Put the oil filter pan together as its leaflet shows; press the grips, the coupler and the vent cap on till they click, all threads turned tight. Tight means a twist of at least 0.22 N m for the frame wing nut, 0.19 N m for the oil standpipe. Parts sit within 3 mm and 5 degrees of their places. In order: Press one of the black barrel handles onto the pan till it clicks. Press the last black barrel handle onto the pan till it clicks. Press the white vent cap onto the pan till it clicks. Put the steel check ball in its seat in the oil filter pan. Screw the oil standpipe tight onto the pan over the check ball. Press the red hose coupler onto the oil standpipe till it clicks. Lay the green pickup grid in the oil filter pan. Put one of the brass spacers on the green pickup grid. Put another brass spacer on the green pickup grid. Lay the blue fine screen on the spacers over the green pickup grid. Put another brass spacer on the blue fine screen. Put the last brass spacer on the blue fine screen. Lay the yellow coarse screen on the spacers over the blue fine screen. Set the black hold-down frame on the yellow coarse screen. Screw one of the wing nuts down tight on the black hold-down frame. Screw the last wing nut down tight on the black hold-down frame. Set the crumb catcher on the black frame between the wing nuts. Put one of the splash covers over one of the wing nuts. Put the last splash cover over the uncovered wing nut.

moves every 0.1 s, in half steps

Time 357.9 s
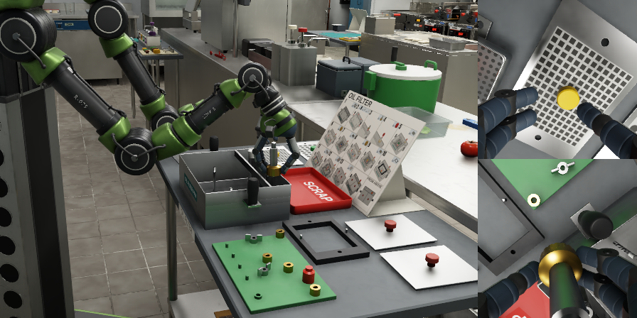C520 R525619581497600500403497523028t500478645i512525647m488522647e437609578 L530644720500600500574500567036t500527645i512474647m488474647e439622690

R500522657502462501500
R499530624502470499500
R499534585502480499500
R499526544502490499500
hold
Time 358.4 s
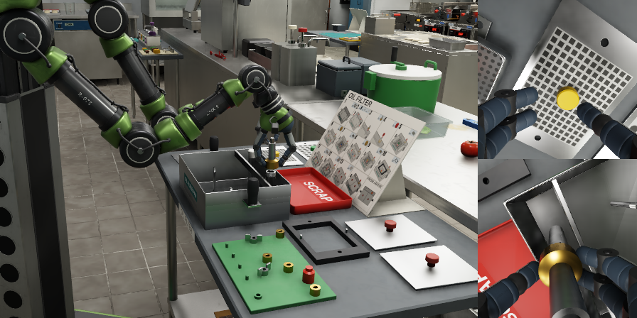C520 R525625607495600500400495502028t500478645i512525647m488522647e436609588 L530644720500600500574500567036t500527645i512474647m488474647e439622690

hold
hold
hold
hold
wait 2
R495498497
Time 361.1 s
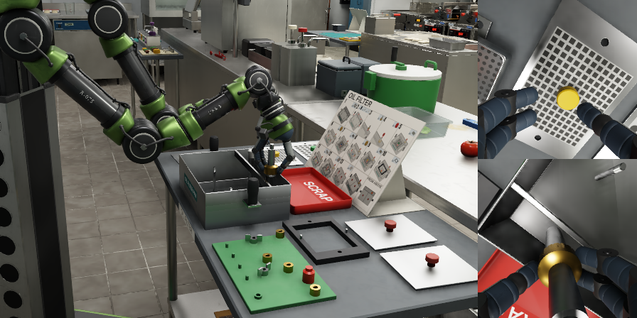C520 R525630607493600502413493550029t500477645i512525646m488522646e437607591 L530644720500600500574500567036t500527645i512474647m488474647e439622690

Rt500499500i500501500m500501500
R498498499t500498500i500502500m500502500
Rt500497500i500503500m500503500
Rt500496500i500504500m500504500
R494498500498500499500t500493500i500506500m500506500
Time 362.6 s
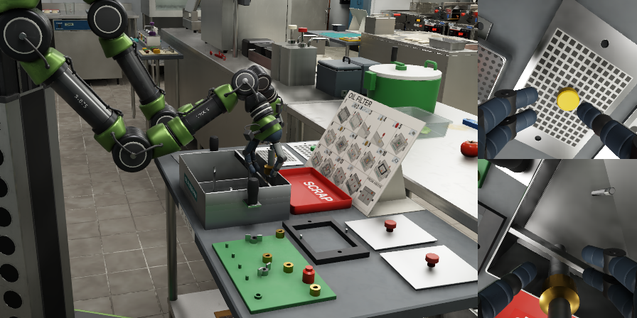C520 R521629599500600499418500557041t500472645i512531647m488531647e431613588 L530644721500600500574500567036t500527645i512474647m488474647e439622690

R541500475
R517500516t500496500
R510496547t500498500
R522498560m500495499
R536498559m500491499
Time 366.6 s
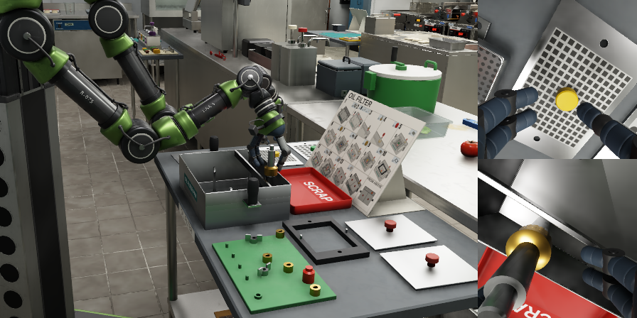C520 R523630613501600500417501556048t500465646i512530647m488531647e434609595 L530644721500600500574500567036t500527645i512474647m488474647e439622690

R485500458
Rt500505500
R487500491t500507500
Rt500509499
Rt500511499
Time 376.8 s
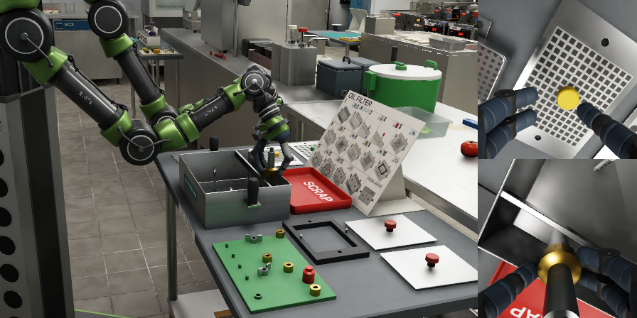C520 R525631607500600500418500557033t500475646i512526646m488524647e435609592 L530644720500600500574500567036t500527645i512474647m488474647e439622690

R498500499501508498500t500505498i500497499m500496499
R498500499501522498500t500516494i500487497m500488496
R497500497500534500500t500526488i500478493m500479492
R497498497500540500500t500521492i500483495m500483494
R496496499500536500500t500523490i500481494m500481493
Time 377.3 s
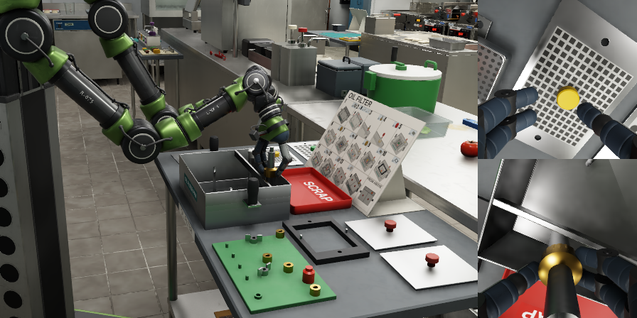C520 R525632606500600500428500570028t500478644i512524646m488522646e436608593 L530644720500600500574500567036t500527645i512474647m488474647e439622690

R496496499t500525489i500479493m500479492
Rt500528487i500477492m500477491
hold
hold
Rt500515495i500488497m500488497 L515498509500502500500
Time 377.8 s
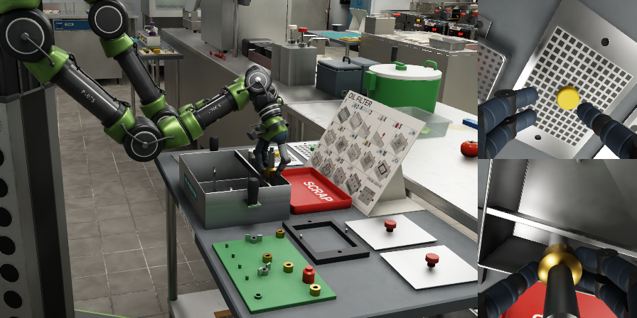C520 R525632606500600500435500576028t500478644i512524646m488522646e437607593 L530644720500600500574500567036t500527645i512474647m488474647e439622690

R496494499t500501500i500500501m500500501 L538500517500504500500
Rt500499500i500502500m500501500 L573502533500506500500
Rt500498500i500503500m500502500 L598506545500510500500
Rt500497499i500504499m500503499 L619506554499512498500
R498494499m500504500 L629506557501512498500
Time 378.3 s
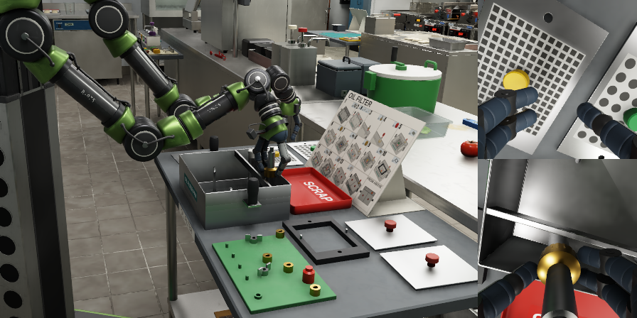C520 R525631607500600500435500576036t500474644i512528646m488525646e437607593 L549646729499600499578501563036t500527645i512474647m488474647e452614695

R498474499t500498500i500501500m500503500 L629504557501512498500
R497448497t500498500i500501500m500503500 L619504554501512498500
R499410496t500497501 L596502543501510498500
R498388492t500502501i500497501m500497500 L568500532501508496500
R499388482i500496501 L536498518
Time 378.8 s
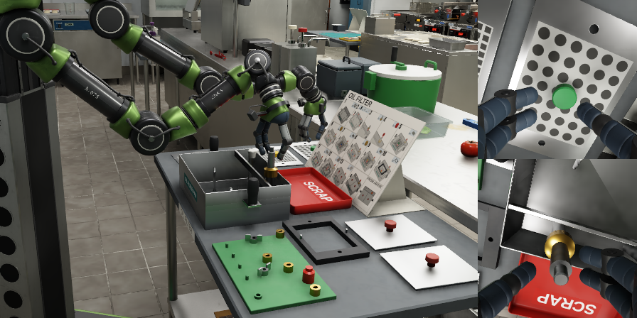C520 R525618606501600500435500576040t500471645i512529646m488528646e441603594 L570647739499600500582501557036t500527645i512474647m488474647e473591703

R501412463
R508450428t500506499i500495499m500495499
R515482393500498500500t500501500i500499500m500500501
R520516364t500499500m500500501
R521540352500496500500m500501500
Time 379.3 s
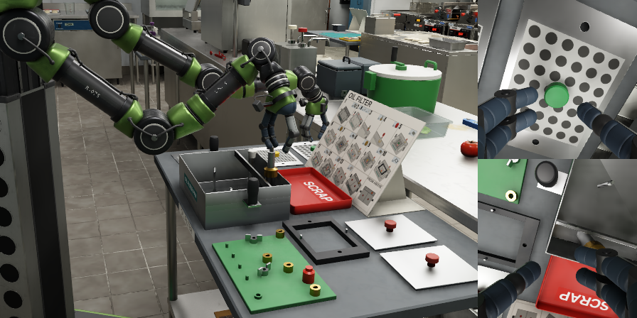C520 R528609587500600500435500576032t500475645i512524647m488525647e445600587 L572647740500600500583500556036t500527645i512474647m488474647e474589704

R521556350
R521562350500496500500
R521564352
R521564350
R521564350499498498500
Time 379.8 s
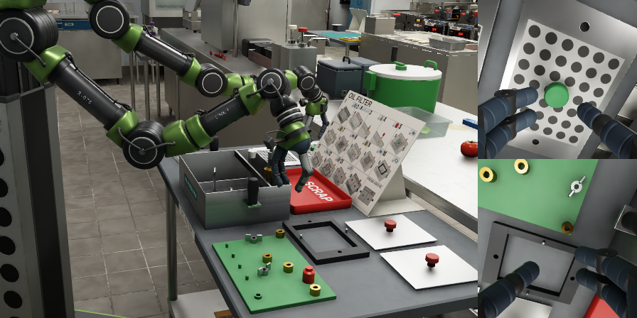C520 R534623554499600501433499574033t500474645i512525647m488524646e444603571 L572647740500600500583500556036t500527645i512474647m488474647e474589704

R523564349499496498500
R523564351
R523564351499496498500 L498496499
R520562356
R518560365
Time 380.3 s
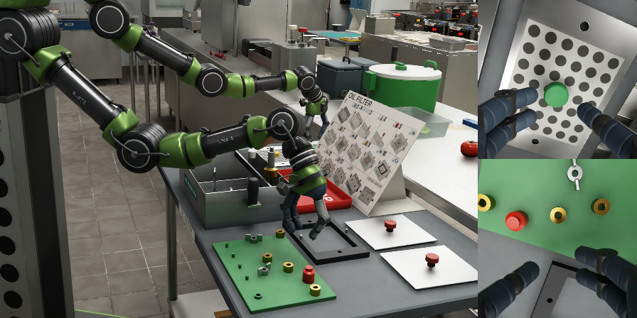C520 R540637522499600501431499572033t500474645i512525647m488524646e445600556 L572647740500600500583500556036t500527645i512474647m488474647e474589704

R515548391499498498500
R510538421
R505520455
hold
hold
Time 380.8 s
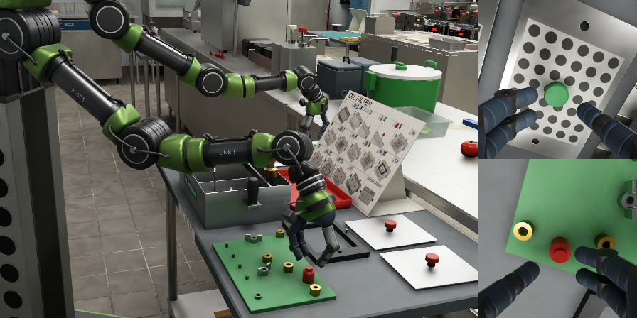C520 R542644509500600501430499572033t500474645i512525647m488524646e447595548 L572647740500600500583500556036t500527645i512474647m488474647e474589704

hold
hold
hold
L495496497
R496500499 L493494498
hold
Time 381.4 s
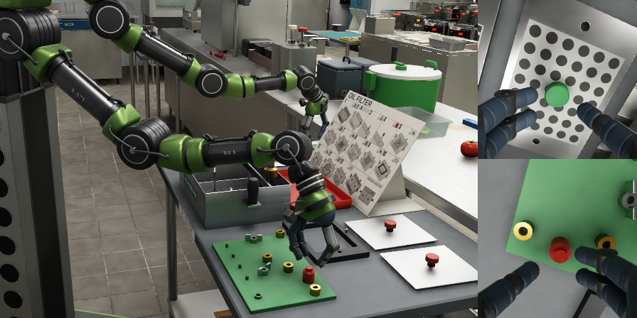C520 R542644509500600501431500572033t500474645i512525647m488524646e447595548 L572647740500600500583500556036t500527645i512474647m488474647e474589704

hold
hold
R496518501498498499500
R497538503
R497556503
R498554501t500503500i500495500m500497500
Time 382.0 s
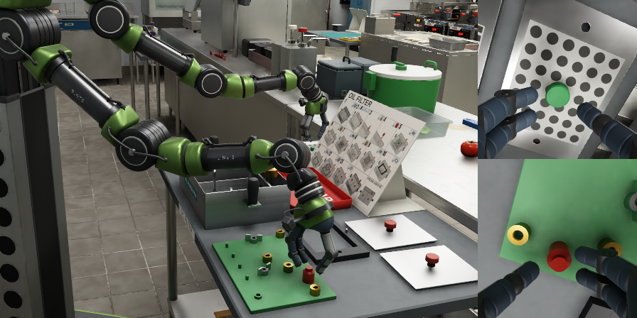C520 R542649509500600499430500571033t500474645i512525647m488524646e446596549 L572647740500600500583500556036t500527645i512474647m488474647e474589704

R498538501t500504500m500496500
R498520499i500495500
Rt500504501i500495500m500496501
Rt500504501i500495500m500496501
Rt500505500i500494500m500495500
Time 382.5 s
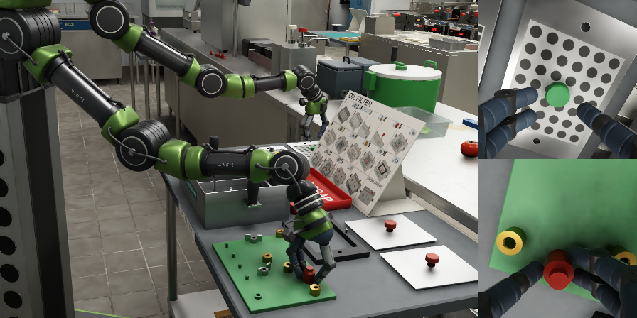C520 R542654509500600499430501571022t500480646i512518647m488519647e446596549 L572647740500600500583500556036t500527645i512474647m488474647e474589704

Ri500497500m500494500
Rt500501499i500500499m500494499
R496494501t500503499i500497499m500499499
R496474509t500512496i500489497m500493497
R493452522500498500500t500520491i500484494m500487494
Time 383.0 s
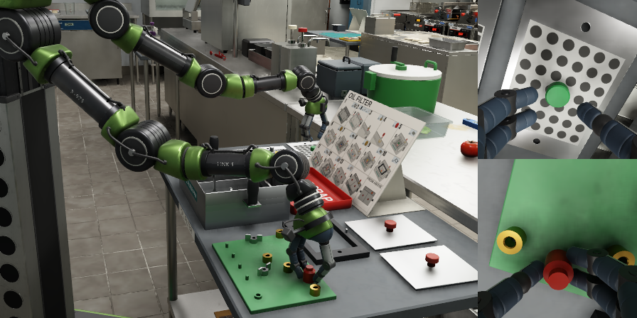C520 R542653510500600499430501571017t500481646i512516647m488516647e446597549 L572647740500600500583500556036t500527645i512474647m488474647e474589704

R488434557500494500500t500520491i500483493m500486494
R479428594502490501500
R476426628502486501500i500481492m500485494
R472424646503486503500t500521490i500479491m500483493
R472424652501484504500t500523489i500477490m500482492
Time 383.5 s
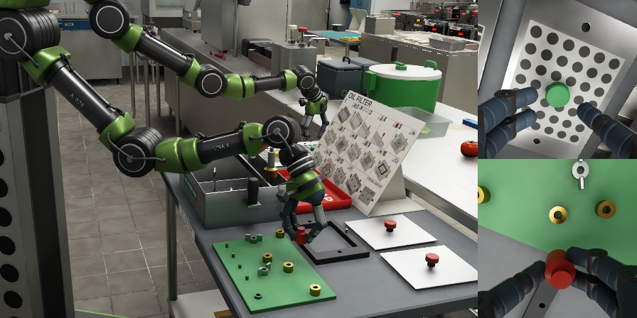C520 R538638530500600500425500566015t500484644i512517647m488515646e442604558 L572647740500600500583500556036t500527645i512474647m488474647e474589704

R472424654501484504500t500524488m500481492
R470426655503484503500
R470424655503484503500i500476489
R470424655503484503500
R472424654501484504500
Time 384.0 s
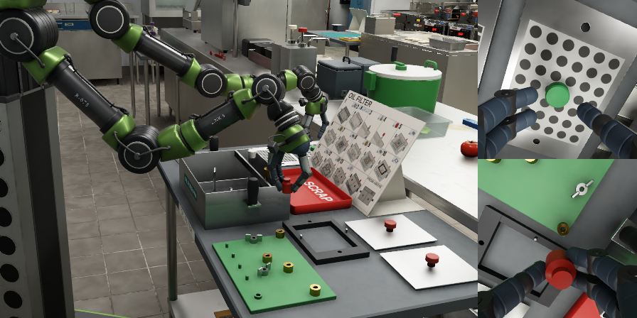C520 R532622563499600501418499557014t500484644i512517647m488515646e441606572 L572647740500600500583500556036t500527645i512474647m488474647e474589704

R472424654503484503500
R472426654503484503500
R473432650502484501500
R474446639501486502500t500521491i500478490m500483493
R477476611501488502500t500516494i500482492m500487495
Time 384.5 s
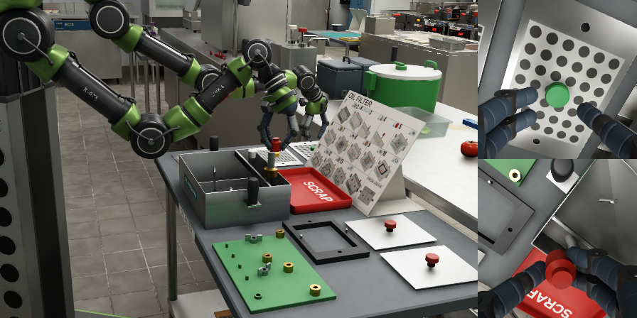C520 R527608594497600501412497547014t500484644i512517647m488515646e444602588 L572647740500600500583500556036t500527645i512474647m488474647e474589704

R483504577
R490514542502496501500
Ri500482493
hold
hold
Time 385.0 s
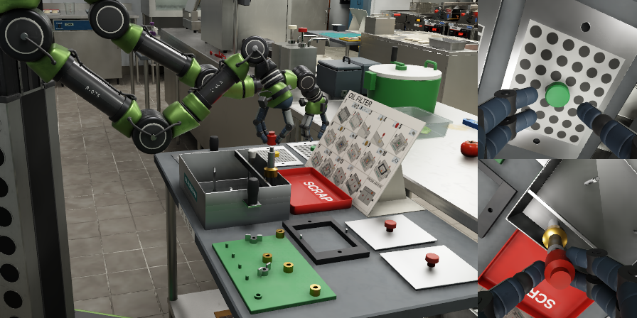C520 R525608607496600501410496543015t500483645i512516647m488515646e443601593 L572647740500600500583500556036t500527645i512474647m488474647e474589704

hold
hold
R497502497505500503500
R499504496508500506500
R501508496508500506500
R499510498
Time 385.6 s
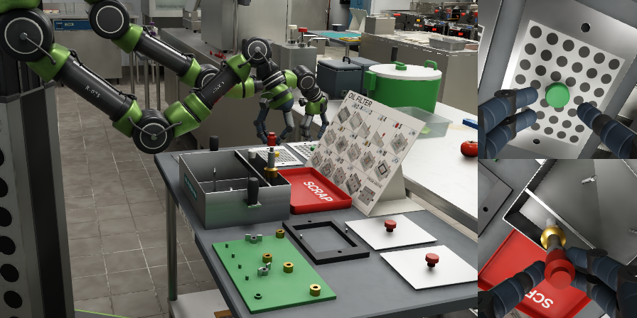C520 R525609607493600505410492543015t500483645i512516647m488515646e444601592 L572647740500600500583500556036t500527645i512474647m488474647e474589704

R498512499
R498510499
hold
Rt500519492i500480491m500485494
Rt500522490i500478490m500483493
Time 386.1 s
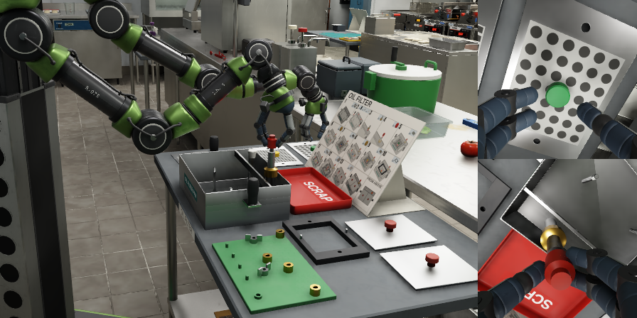C520 R525611607493600505410491543015t500483645i512516647m488514646e443601591 L572647740500600500583500556036t500527645i512474647m488474647e474589704

Rt500524489i500476489m500482492
hold
R496504499
R496506499t500518493i500481492m500487495
R496510499t500516494i500482493m500488496
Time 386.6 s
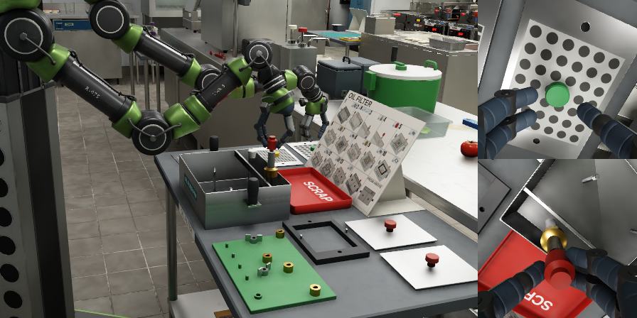C520 R525612607493600505410491543014t500483645i512516647m488514646e443602591 L572647740500600500583500556036t500527645i512474647m488474647e474589704

R496512499t500518493i500481492m500487495
R498514499t500517493i500482492m500488495
R498514499t500518492i500481492m500487494
R498514499t500521491i500479491m500485494
R496518499t500523490i500477490m500483493
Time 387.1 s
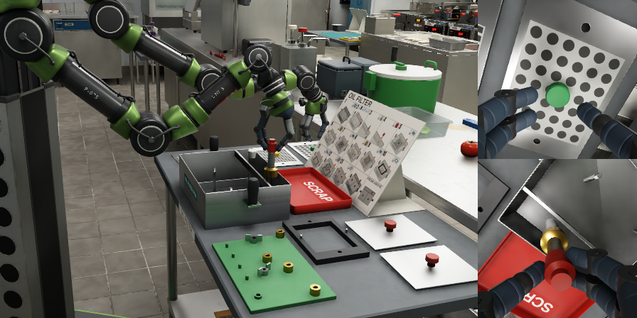C520 R525614607493600505410492543014t500483644i512516647m488514646e442602591 L572647740501600500583500556036t500527645i512474647m488474647e474589704

R498522499t500523489i500476489m500482492
R498524499
Rt500524488i500478491m500482492
hold
R496520499
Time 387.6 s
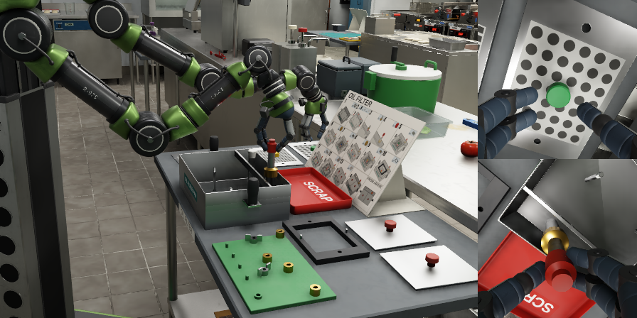C520 R525614607494600505410492543013t500484644i512517646m488514645e442603591 L572647740501600500583500556036t500527645i512474647m488474647e474589704

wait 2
R496514499t500513495i500487496m500490496 L505516495501500502500
R496508499t500501500i500499500m500499500 L511534493
R496508499t500499500i500501500m500501500 L511550493
Rt500498500i500503500m500502500 L503554495t500496500i500504500m500504500
Rt500497500i500503500m500503500 L497538497t500495500i500505500m500505500
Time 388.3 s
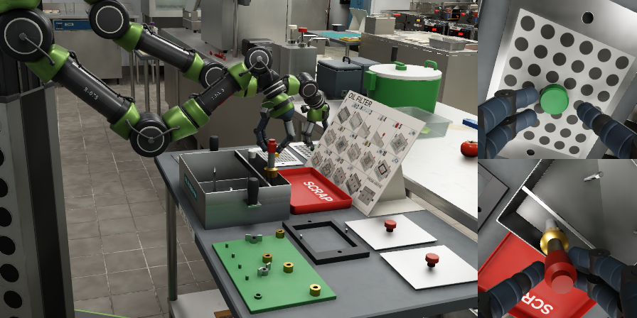C520 R525615607493600505410491543018t500482644i512518647m488515646e442603591 L574653739499600500583501556036t500527645i512474647m488474647e477584704

R495494497t500495500i500505500m500507500 L495518497t500495500i500505500m500505500
R495470497t500494501m500507501 Lt500495500i500505500m500505500
R497446495t500498501i500501500m500503501 Lt500495500i500501500m500505500
R495428487500502500500 Lt500495500i500499500m500505500
R487428474500504500500 Lt500495500m500505500
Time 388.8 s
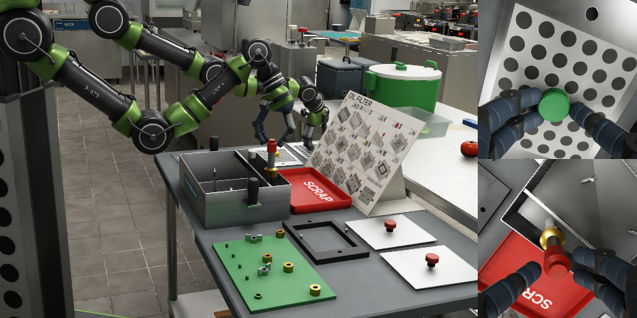C520 R524610607493600506410491543028t500477645i512523647m488522647e444600591 L574656739500600500583500556023t500519645i512478647m488481647e478582704

R471452445500512500500m500501500 L494502500t500495500m500500499
R455488415499518498500m500501500 Lt500501500i500501500m500501500
R437520384498524499500 Lt500495498i500507498m500506498
R424538367498526499500 Lt500489495i500512496m500512496
R416544361498530501500 Lt500484493i500514496m500515495
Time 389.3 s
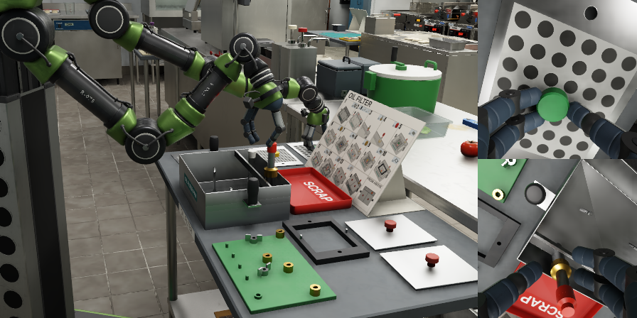C520 R517605591495600506416493553028t500477645i512522647m488522647e440607583 L574657739500600500583500556020t500516645i512477646m488481646e478583704

R410548360498530501500 L493498498
R404548362498532501500 L493476498
R401548365496532499500 L493448496m500512496
R395546368496532499500 L496404493
R389546370496532499500 L495372487
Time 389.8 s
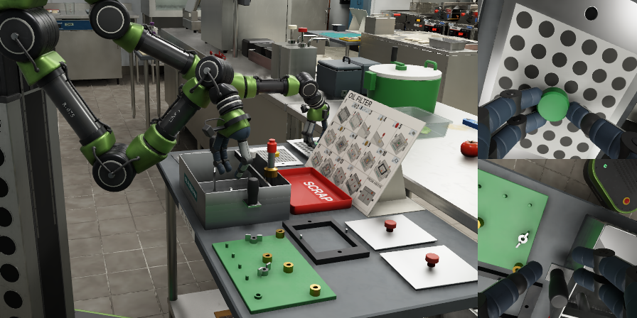C520 R495616558498600505432495573028t500477645i512522647m488522647e423620570 L574651739499600500583500556017t500515644i512478646m488483646e476586704

R384546373498532501500 L494352483500502500500
R381548378498532501500 L493348481
R378548383496532501500 L495348483
R376548388496532501500 L497350482500502500500
R373548393496530501500 L497350482
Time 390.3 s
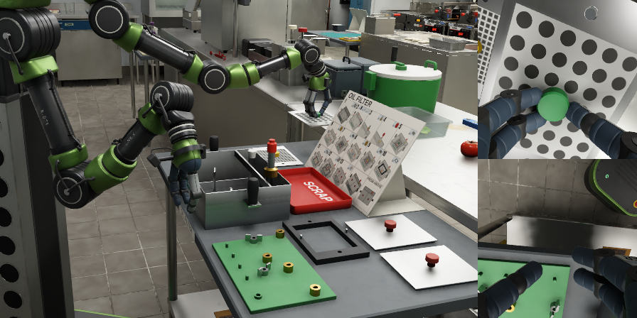C520 R470626532499600504451496587028t500477645i512522647m488522647e401628564 L573620735500600500583500555017t500515644i512478646m488483646e477585703

R369548396496530499500 L495350481500502500500
R365548401496532499500 L495352481
R361548404496532501500 L494358477501504502500
R358550409496532501500 L491378467
R357550413496530501500 L489406451500506500500
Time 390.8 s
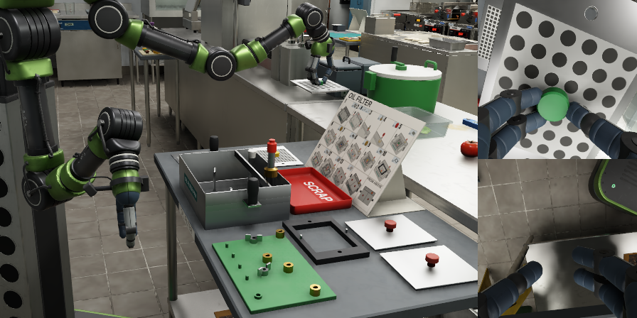C520 R441637510500600502473498596028t500477645i512522647m488522647e381632568 L573590731500600500584500554017t500515644i512478646m488483646e483573702

R357548420496530501500 L483446420498510501500
R363544428496528501500 L476474393498514501500
R386538443496524501500 L471492371499516502500
R415528458496516501500 L466496362501516502500
R450516476499510502500 L464498361501518502500
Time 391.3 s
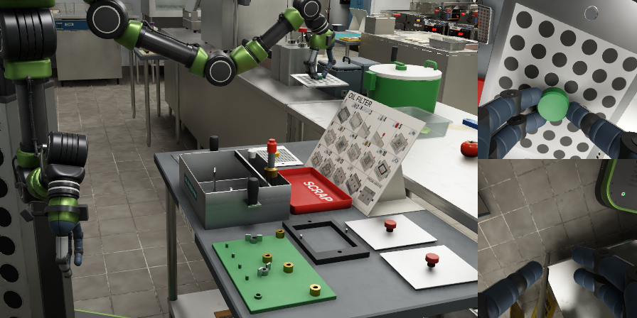C520 R415645496501600501492500600028t500477645i512522647m488522647e373632577 L568584708499600500589501545017t500515644i512478646m488483646e483578691

R476508488499504502500 L460500362501518502500
L456498365498518501500
L452498366498518501500
L449500367499518502500
L447500367499518502500
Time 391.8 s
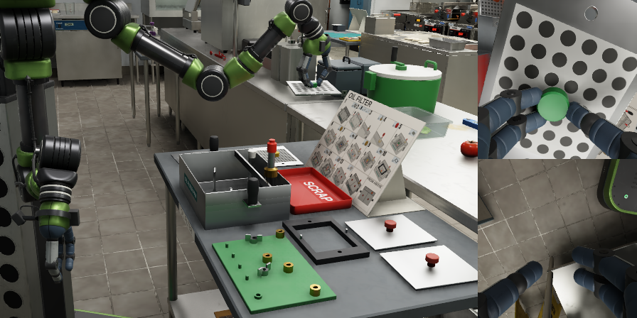C520 R412647495500600500494500600028t500477645i512522647m488522647e373632578 L559584679499600500594501533017t500515644i512478646m488483646e479586676

L445504368499518502500t500486494i500513495
L443510368501518502500
L439516371501518502500
L436518374501518502500
L433516377498518501500
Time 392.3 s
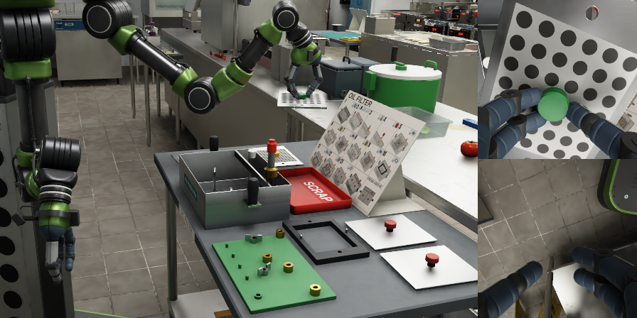C520 R412647494500600500494500600028t500477645i512522647m488522647e373632578 L547588650498600500598502520017t500515644i512478646m488483646e473593661

L429516380498518501500
L427516380498518501500
L424518381499520502500
L420518384501520502500
L419518387501518502500
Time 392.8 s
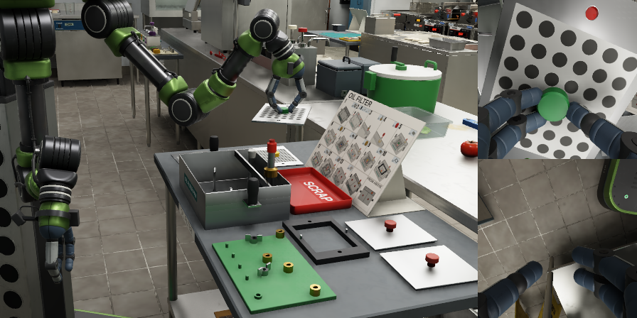C520 R412647494500600500494500600028t500477645i512522647m488522647e373632578 L534592626498600500600502507017t500515644i512478646m488483646e463599648

L417518389501518502500
L413518390499518502500
L410516393499518502500
L406518394499518502500
L405518397500518500500
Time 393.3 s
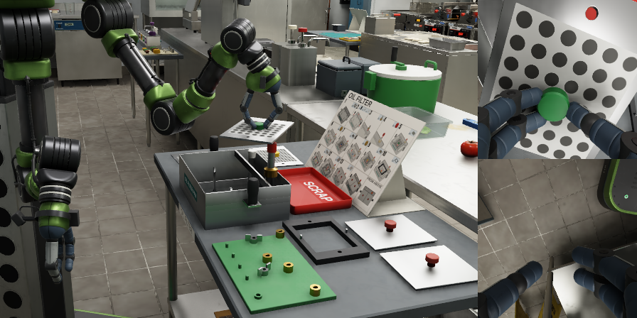C520 R412647494500600500494500600028t500477645i512522647m488522647e373632578 L514597599497600501600503492017t500515644i512478646m488483646e451603637

L403522399500518500500
L405532405498518501500
L404542409499518502500
L405550413499516502500
L407550423501514502500
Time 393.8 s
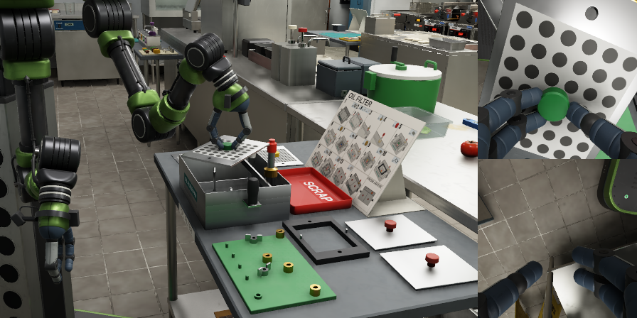C520 R412647494500600500494500600028t500477645i512522647m488522647e373632578 L493606577496600501598504479017t500515644i512478646m488483646e438607630

L434534447500510500500
L467516476
hold
L499496502
hold
